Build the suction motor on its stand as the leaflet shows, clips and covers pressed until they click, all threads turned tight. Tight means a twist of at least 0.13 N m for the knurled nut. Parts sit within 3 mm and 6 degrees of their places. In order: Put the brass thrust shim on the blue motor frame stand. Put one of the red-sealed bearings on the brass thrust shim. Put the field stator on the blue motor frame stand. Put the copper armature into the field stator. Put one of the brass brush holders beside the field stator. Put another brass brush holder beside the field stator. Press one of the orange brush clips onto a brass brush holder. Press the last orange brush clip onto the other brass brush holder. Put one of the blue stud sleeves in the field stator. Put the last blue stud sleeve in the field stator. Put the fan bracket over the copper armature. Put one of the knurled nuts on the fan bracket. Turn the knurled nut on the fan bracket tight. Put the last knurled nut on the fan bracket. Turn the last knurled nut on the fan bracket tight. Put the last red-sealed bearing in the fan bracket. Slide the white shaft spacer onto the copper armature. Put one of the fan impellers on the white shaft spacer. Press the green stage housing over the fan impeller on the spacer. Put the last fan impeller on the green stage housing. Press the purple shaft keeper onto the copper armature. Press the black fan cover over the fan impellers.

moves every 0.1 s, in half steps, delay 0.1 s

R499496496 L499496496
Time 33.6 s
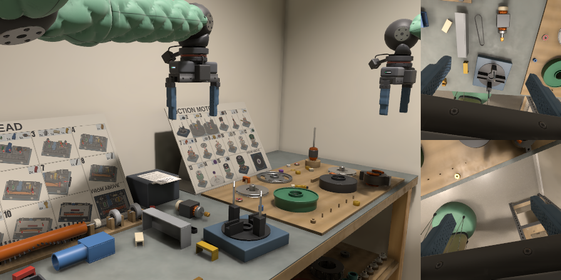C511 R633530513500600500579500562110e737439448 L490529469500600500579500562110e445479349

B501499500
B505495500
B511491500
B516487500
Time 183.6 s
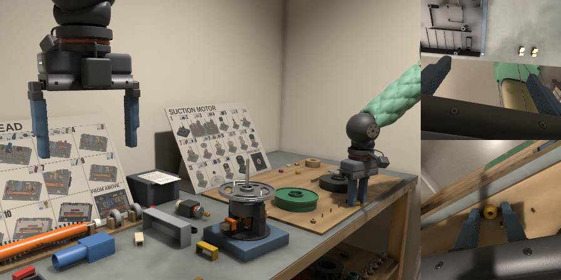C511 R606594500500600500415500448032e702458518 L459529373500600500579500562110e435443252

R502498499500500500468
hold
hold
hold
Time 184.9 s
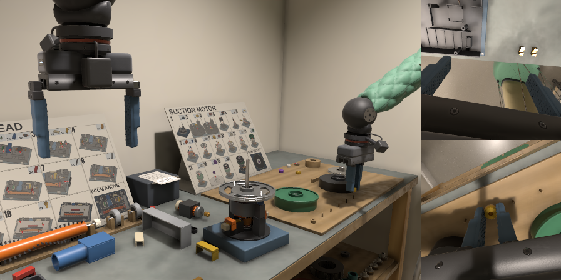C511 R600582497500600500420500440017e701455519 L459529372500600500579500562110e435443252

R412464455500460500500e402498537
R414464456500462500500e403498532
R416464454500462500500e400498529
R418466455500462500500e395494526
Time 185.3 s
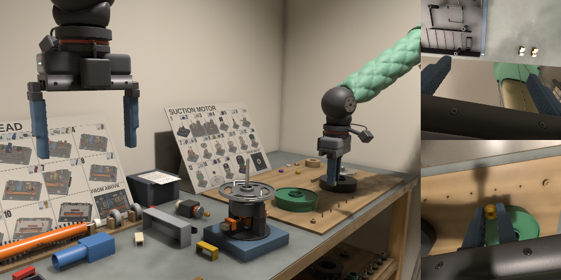C511 R582575488500600500440500420017e683454525 L459529373500600500579500562110e435443253

R416466456500460500500
R414464456498460501500
R416464456498462501500
R417464458501462502500
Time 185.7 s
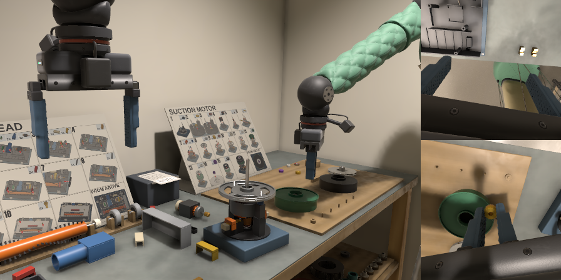C511 R564568478500600500465500406017e662453530 L459529372500600500579500562110e435443252

R416464456501462502500
R416464454500462500500e386482502
R416464456500462500500e387480497
R416464456500460500500e390480493
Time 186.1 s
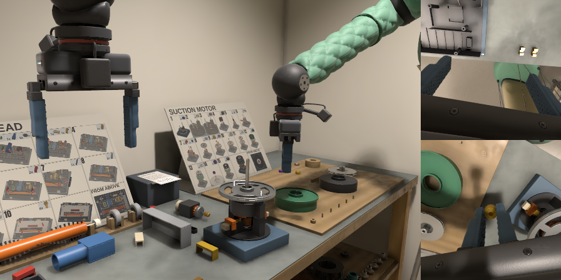C511 R545561469500600500492500400017e640450531 L459529373500600500579500562110e435443252

R419466457500462500500e395480489
R419464457501462502500
R419466457499462502500
R429470462498466501500
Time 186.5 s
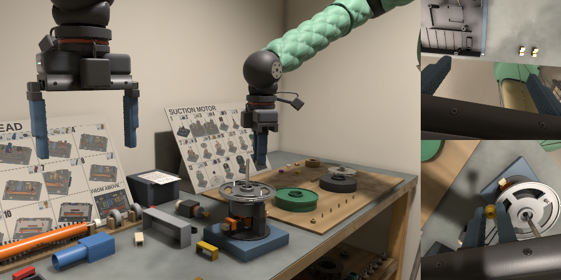C511 R527554460500600500521500402017e618445529 L459529373500600500579500562110e435443252

R443478469500470500500
R465494481501482502500
R485510490
R499524496
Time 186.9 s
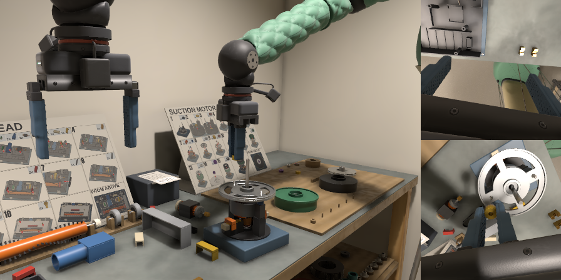C511 R514550453500600500540500409017e604443525 L459529373500600500579500562110e435443253

R504526499
R504516499
hold
hold
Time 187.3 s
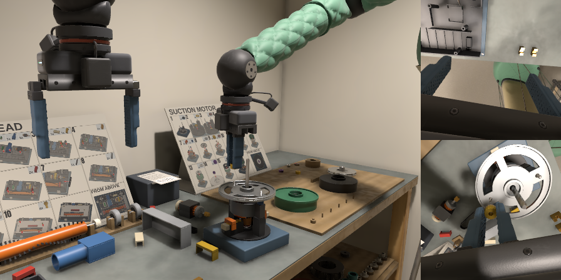C511 R514555453500600500541500409017e603446525 L459529373500600500579500562110e435443253

hold
hold
hold
hold
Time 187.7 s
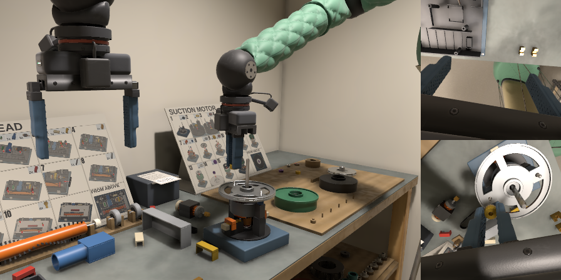C511 R514555453500600500541500409017e603446525 L459529372500600500579500562110e435443252

R505496503
hold
hold
hold
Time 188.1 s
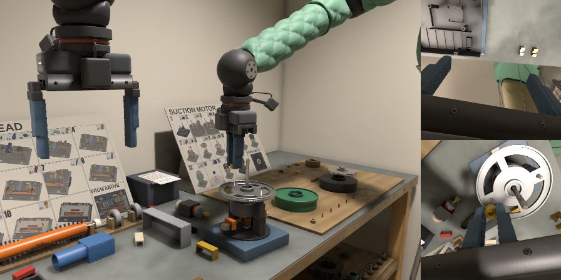C511 R514555453500600500540500409017e604446525 L459529373500600500579500562110e435443253

R502510499
R502522499499500498500
R503528497
R504526499
R504520499
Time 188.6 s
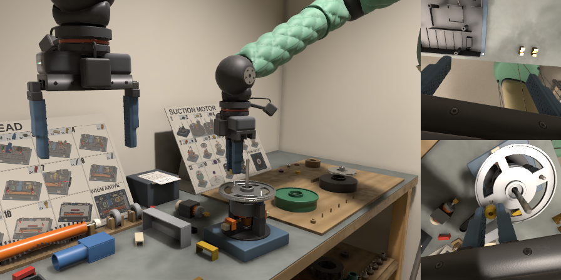C511 R514559453501600500540499409017e603449524 L459529372500600500579500562110e435443252

R504512499
R504508499
R504508499
R502508499
